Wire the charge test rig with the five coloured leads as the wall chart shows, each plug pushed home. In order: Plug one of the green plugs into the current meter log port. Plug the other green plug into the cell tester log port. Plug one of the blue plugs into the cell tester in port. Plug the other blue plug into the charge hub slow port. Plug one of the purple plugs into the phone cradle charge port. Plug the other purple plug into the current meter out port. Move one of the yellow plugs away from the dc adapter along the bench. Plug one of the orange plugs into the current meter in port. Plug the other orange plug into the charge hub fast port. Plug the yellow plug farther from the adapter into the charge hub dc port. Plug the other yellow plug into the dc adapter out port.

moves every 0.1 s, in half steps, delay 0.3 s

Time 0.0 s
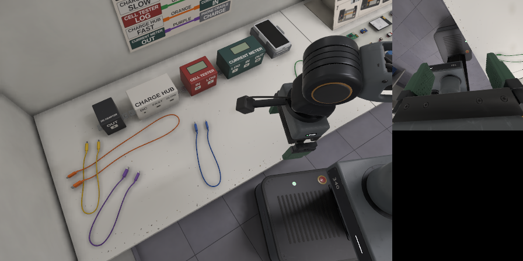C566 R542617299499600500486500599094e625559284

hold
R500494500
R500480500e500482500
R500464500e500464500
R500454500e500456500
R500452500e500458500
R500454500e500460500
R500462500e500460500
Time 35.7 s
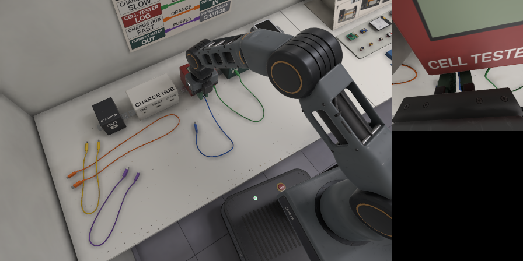C566 R498687371500600499587500549012e543588320

R490502515
R488502519
hold
hold
R496502505
R501502497
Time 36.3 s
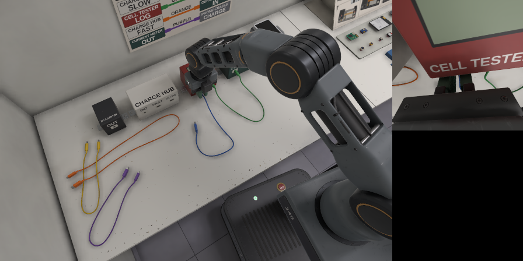C566 R498687372500600499587500549011e543589321

hold
R502502496500500500512
hold
hold
hold
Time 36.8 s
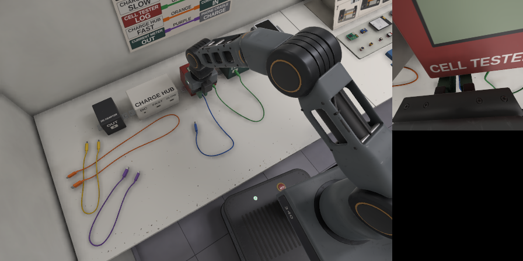C566 R498687372499600500587500549011e543588320

hold
hold
R500498500
hold
hold
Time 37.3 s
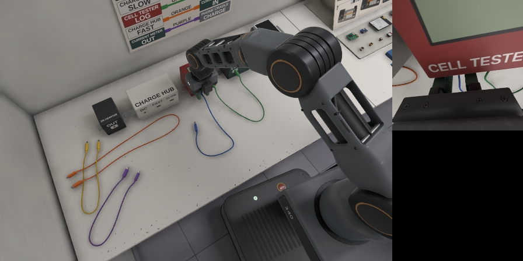C566 R498688371500600500587500549023e543588320

hold
R500478500
R498456497500502500500
R495444473499506503500
R493446444496512505494
R491464417494518510500
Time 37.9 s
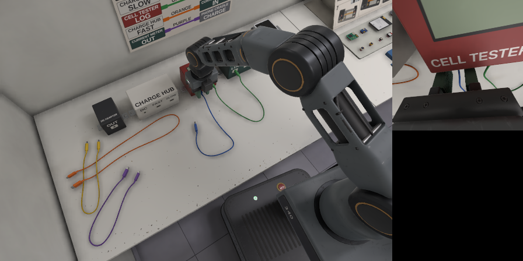C566 R498684371499600500587500549023e544587320

R488488400495520512500
R486498397495522512500
R487500403495522512500
R490500424496516509500
R494500450497510506500
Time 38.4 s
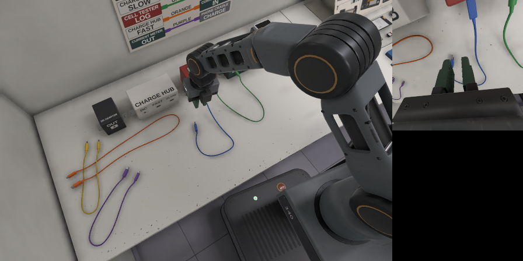C566 R496675351491600498593509536017e546572309

R497500476
hold
hold
hold
R503518501500502500500
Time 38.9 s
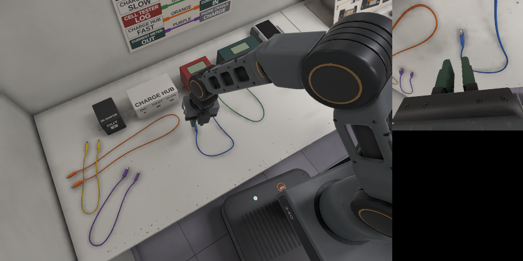C566 R494675336485599496596516525017e547565301

R509538504500504500500
R516558507500506500500
R517568509500506500500
R513558506
R510540506500502500500
R505526501
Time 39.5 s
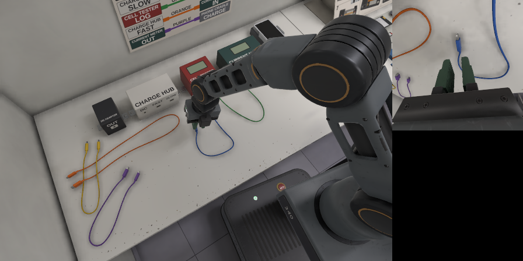C566 R496683337484599497596516522017e545569304

R500516500
R489506497
R479504496
R474510495
R479516496
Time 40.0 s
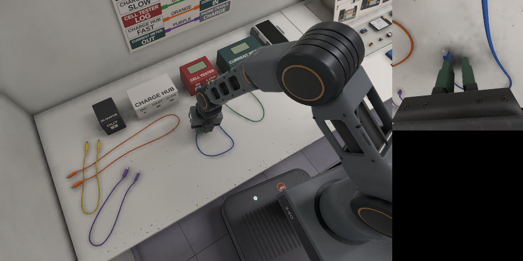C566 R498693338484599497597516520017e542575308

R489516497
R495508499
hold
hold
R496502498495502512500
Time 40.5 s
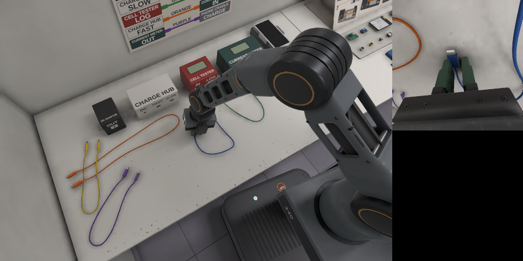C566 R493695337484599497597516520017e539578308

R495500499494502522500
R493500500498500517500
R487500498500498504500
R489502497500498493500
R495504499502498483500
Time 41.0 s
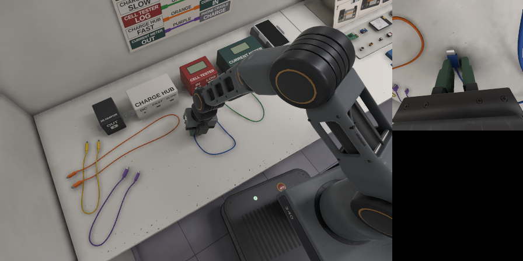C566 R492695337476597495595525519017e541577309

R500506500504498472500
R500508500508500465497
R500510500507500473500
R501510502503500482500
R503514501501502490500
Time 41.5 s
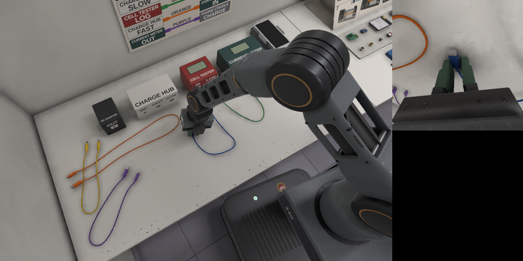C566 R490695337488599497597512521017e537579306

R504518500500502496497
R502520499
R500522500
hold
hold
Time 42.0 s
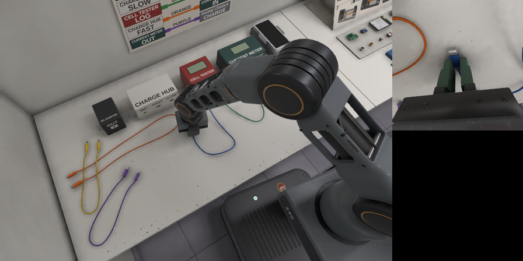C566 R490695337499600500598501521013e535581305

R500512500499500498511
R500502500
hold
R500502500
hold
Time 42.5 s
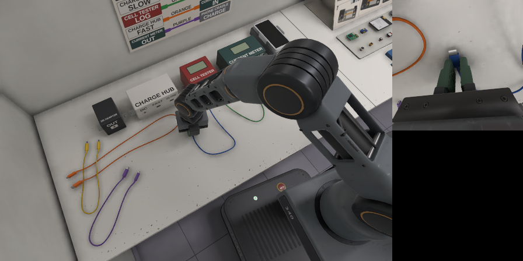C566 R490695337499600500598501521013e535581305

hold
R502502499
hold
hold
R502500499
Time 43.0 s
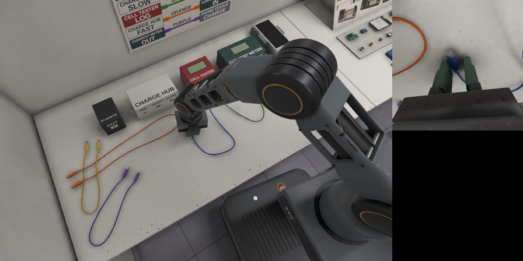C566 R490695337499600500598501521024e535581305

R500486500
R500466500
R500442500
R501426502501500497500
R506430503502500492500
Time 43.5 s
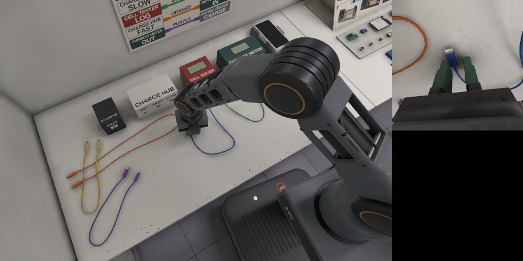C566 R490692337499600500598501521024e536580305

R514446504502500487494
R519470505503502482500
R522488506505502476500
R515498503
R505500501501500495500
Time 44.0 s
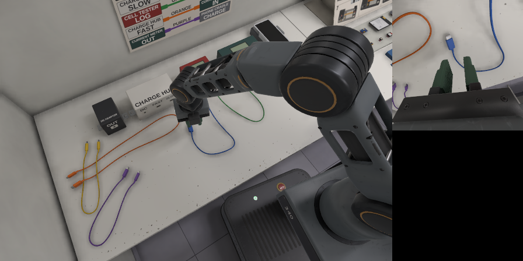C566 R493676337506600501598494520024e541570301

hold
hold
hold
hold
R495516499496498514503
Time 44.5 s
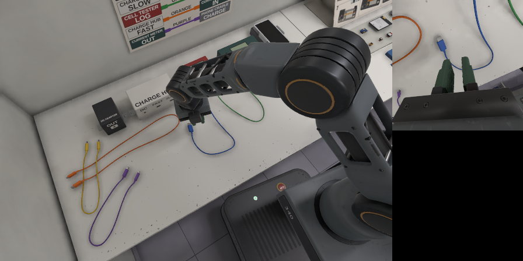C566 R495675338516599503597484519018e540571300

R491532496494496529500
R489540497492496537500
R489544497489496541500
R489546497489496541500
R489544497491496540500
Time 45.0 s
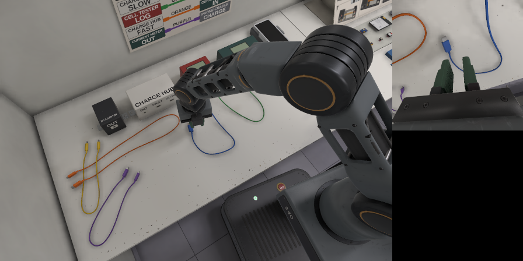C566 R494680337502600500598498522021e541571302

R490540499492496535500
R491534501495498526500
R492528498497498515500
R494522497499498505497
R495512499499500503496
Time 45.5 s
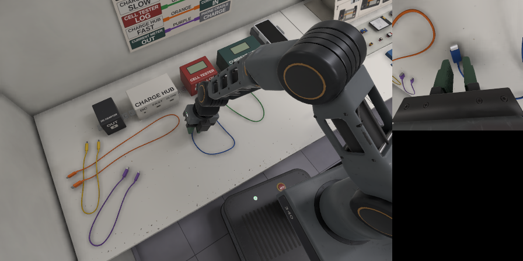C566 R490692337465593491590536524021e543576310

hold
hold
R495506499500500500497
hold
R495506499499500498500
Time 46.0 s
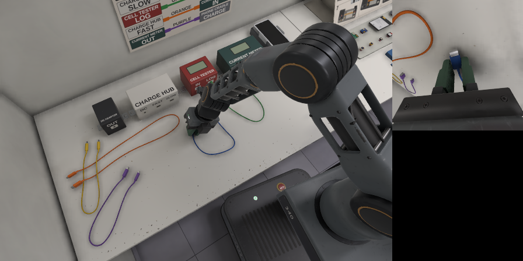C566 R490695337462592490589539524017e542578311

R492506498502500487496
R491508496506498475509
R491510496507498468500
R494512497508500465500
R495512499510500466500
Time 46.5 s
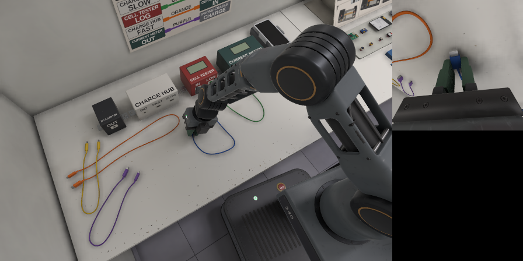C566 R489695337469595492592532524016e541578310

R497512499508500470500
R497510499503500482500
R497508499501500495500
hold
hold
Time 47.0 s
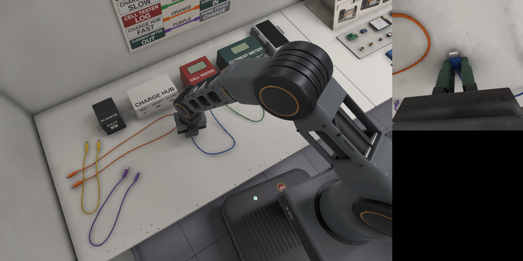C566 R489697337499600500597501526016e534582306

R498508501499498498504
hold
hold
hold
hold
hold
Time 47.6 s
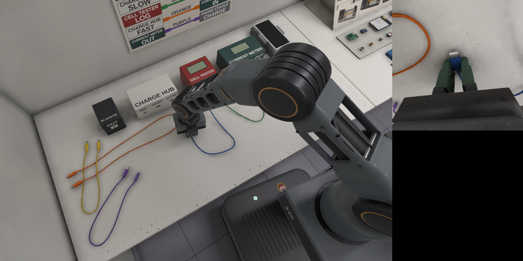C566 R489697337500600500597500526016e534583306

R498496501
R499472503500498500500
R499440514500488500500
R500414528500476500500
R497416550500472500500
R498438575500476500500
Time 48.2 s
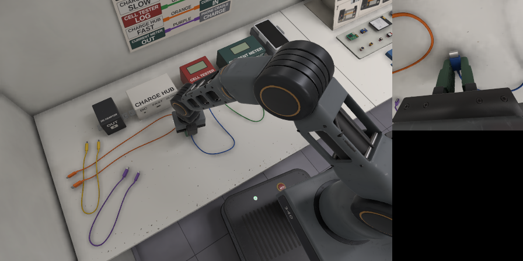C566 R488692337500600500596500528015e535581305

R498466580499482498500
R499488566499490498500
R500498539502496499500
R500500516
hold
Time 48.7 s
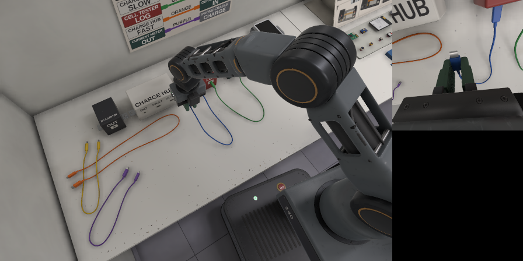C566 R488676354500600499588500548015e541577308

hold
R486512496500500500490
R474524495
R463536492
R457538490
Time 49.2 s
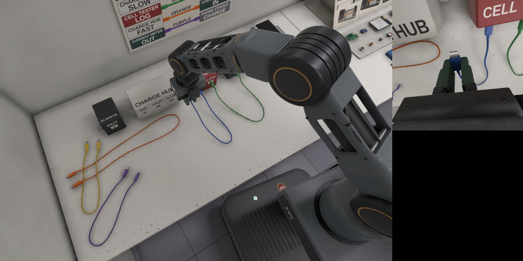C566 R488676357500600500587500549015e541579311

R464536493
R475532496501500502500
R483522503
R488510507
R492504510
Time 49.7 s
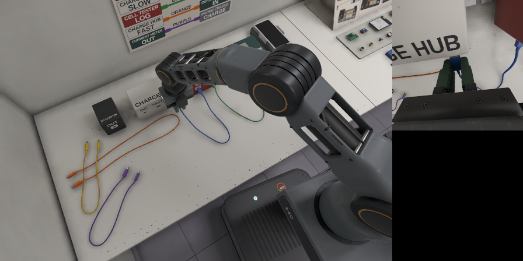C566 R478686355500600500587500549015e533591311

R494500510
R494502513
R492502514
hold
hold
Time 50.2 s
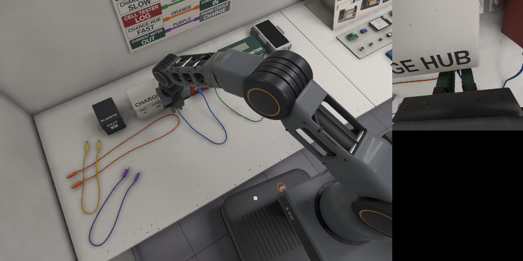C566 R476687357500600500587500549015e532594312

R495504507
hold
hold
R495502508
R493502511
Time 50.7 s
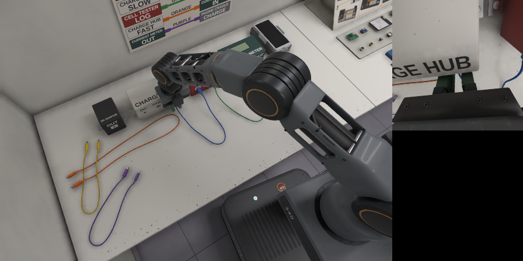C566 R475687358500600500587500549015e532595313

R492504514
R490504518
hold
hold
R494502506
R499500498
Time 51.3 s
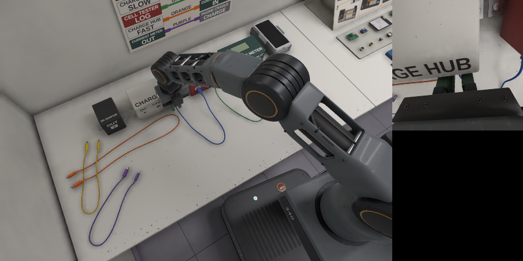C566 R475687358501600499587499549015e532597313

R501500497
R501500497500500500512
hold
hold
R501500497
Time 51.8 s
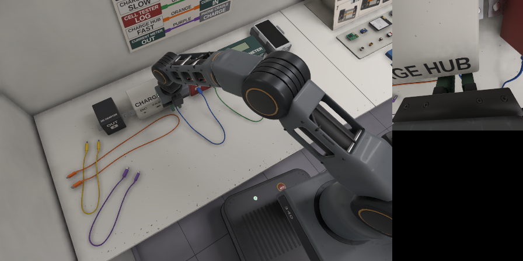C566 R475687358500600500587500549015e532595313

hold
hold
hold
hold
R500480500
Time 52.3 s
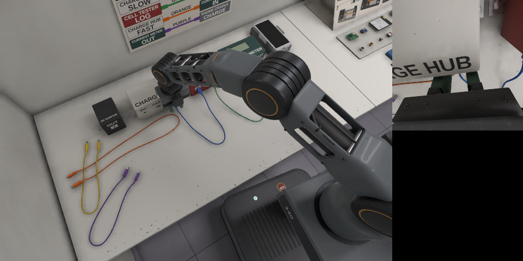C566 R475687358500600500587500549027e532595313

R498458497500502500500
R490444478498508504500
R478446455495518508486
R466464434497526511500
R460488419495530512500
R458500416495530515500
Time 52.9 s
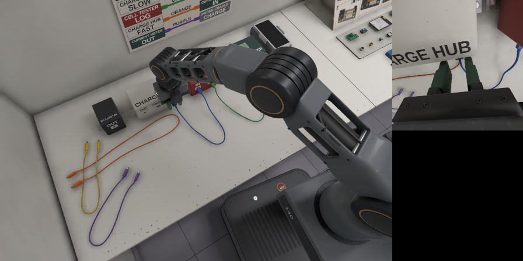C566 R473678354498600499589502545027e534587309

R459500418496530514500
R458500416496532514500
R456500417497532515500
R457500419500532516500
R457498419500532516500
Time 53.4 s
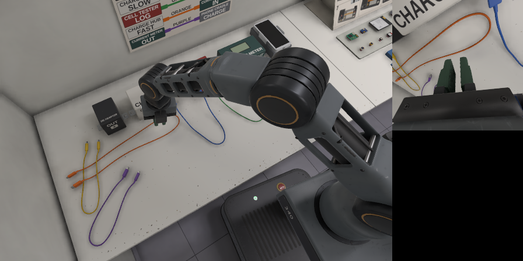C566 R463675335487599497597514520013e532581300

R459500418500530516500
R459500418502530515500
R458498420502532515500
R460498424501530513500
R469500439502524511500
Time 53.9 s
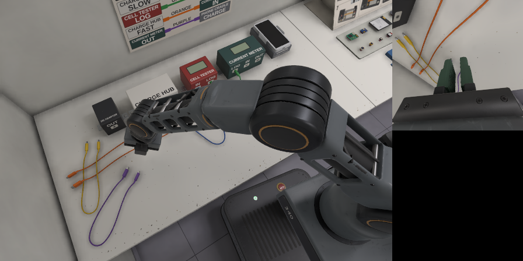C566 R450675309471596504595530488013e529576285

R479500461502516508500
R489500481
hold
R500500500500502500500
hold
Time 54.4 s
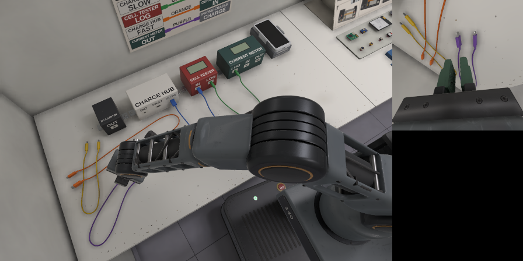C566 R442675294463592513587539469013e526577277

hold
R507518500
R513540499500498500500
R518564499
R520574498
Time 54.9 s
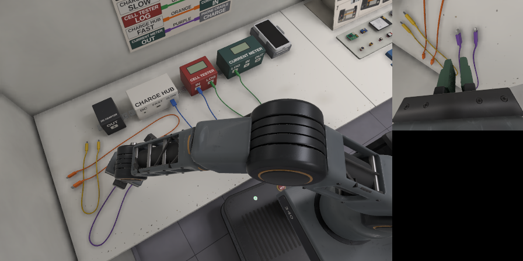C566 R442675293463592514586539468013e526577276

R518564499
R513544499
R506530499
R502522499
R494512501
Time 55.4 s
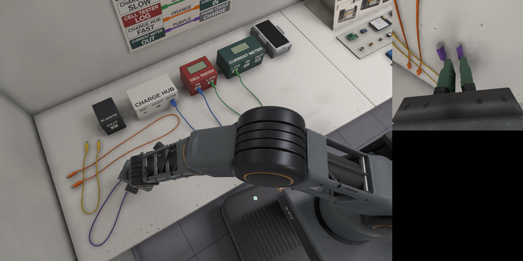C566 R446691293463592513586539468013e522584277

R489512504
R487514505
R492516502
hold
R500510500499500498497
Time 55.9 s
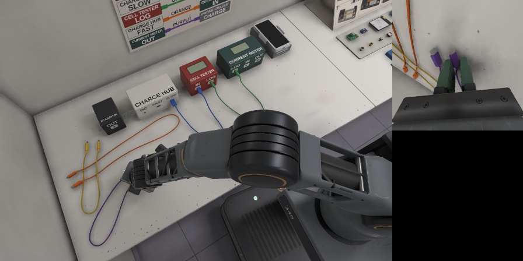C566 R445694293462592514586540469014e521586278

hold
hold
R500510500500500500496
R500510500501500497509
R499510503496500486500
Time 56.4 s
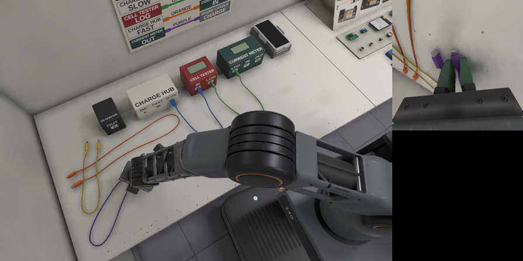C566 R445695293463592513586539468013e520588278

R499512503491502473500
R499514503488502468500
R498514501490500467500
R498514501490500467500
R498514501489500469500
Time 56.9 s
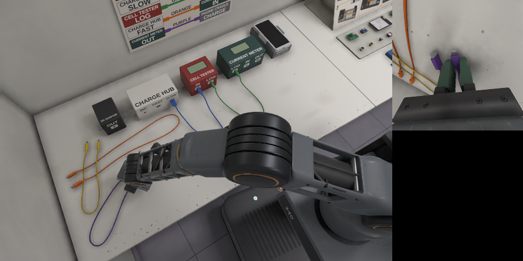C566 R445695293473596510590529467013e519590279

R498512501494500482500
hold
hold
R498510501499502498504
hold
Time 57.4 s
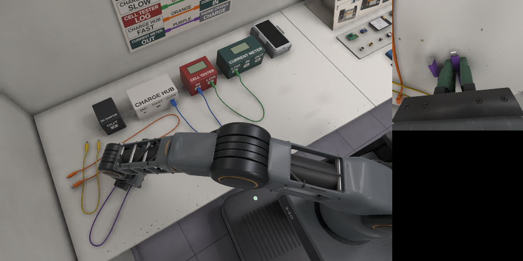C566 R445696293500600500594500466012e515602281

hold
R501510502500500500500
hold
hold
R501506502
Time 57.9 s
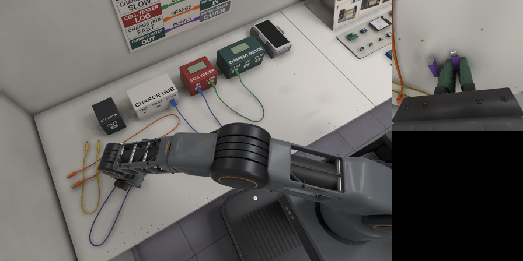C566 R445696293500600500594500466012e515602281

R502488503500498500500
R506462506500494500500
R515428514500484500500
R532412523499474498500
R557422529499474498500
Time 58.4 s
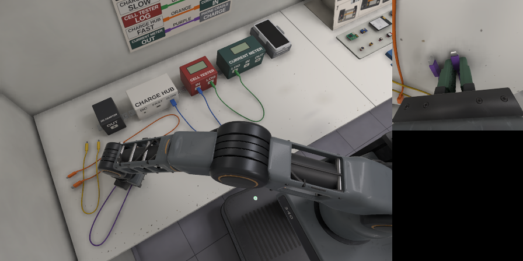C566 R445694294499600500594500467012e515601281

R578446531500478500500
R593472531502486499500
R601490529501492497500
R605498529499494498500
R607500528499494498500
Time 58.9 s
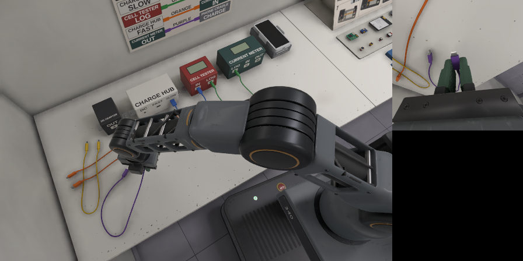C566 R459676301499600500599501487012e525580283

R607500528500494500500
R604500527500494500500
R604500527499494498500
R605500529499494498500
R605500529502494499500
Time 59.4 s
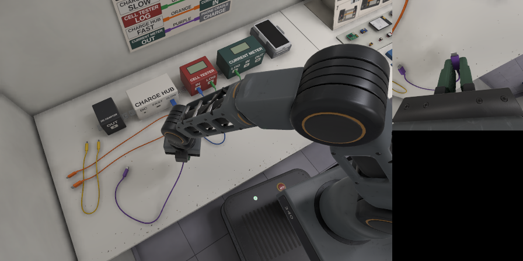C566 R488676309499600500600501493012e540565287

R604500527502494499500
R604500527499492498500
R602498528499494498500
R602498528500494500500
R605500529502494499500
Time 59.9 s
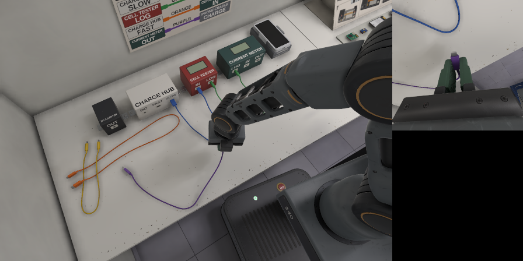C566 R518676317499600500600501499012e554556290

R603500530502494499500
R603500530499494498500
R603500530499494498500
R603500530502494499500
R603500532502494499500
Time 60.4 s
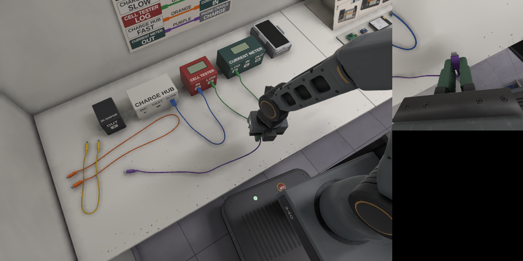C566 R546676325499600500600501505012e569551294

R602500535499494498500
R602502540499494498500
R601502542501492497500
R600500543501492497500
R599500546502494499500
